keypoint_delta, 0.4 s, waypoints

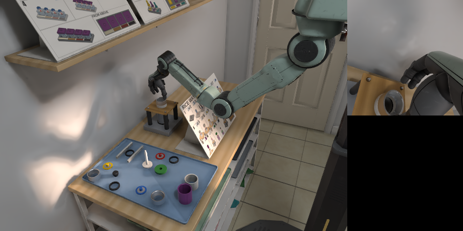R -116 660 1283, 13 99 11, -59 -1 80, 68, tips 19 12 149, 31 99 150, 8 99 150, -13 49 77. Base. Camera 877, -3 53 85, 100 6 0

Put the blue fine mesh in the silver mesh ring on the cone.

R499498488494501505503501492t500506500i499495500m500495500r500499502 B500500500
